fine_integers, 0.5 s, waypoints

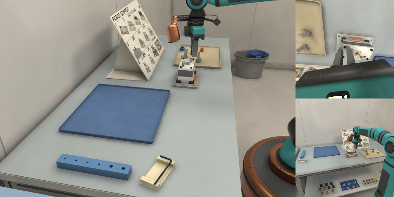R 570 123 103, 0 0 -100, -54 84 0, 12. Camera 254 1189 495, 39 -78 -48, -90 -44 -2
57040,12320,10315,8877,-30122,-27,1196

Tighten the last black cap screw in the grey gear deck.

56995,12355,10543,24153,-20074,3,1196
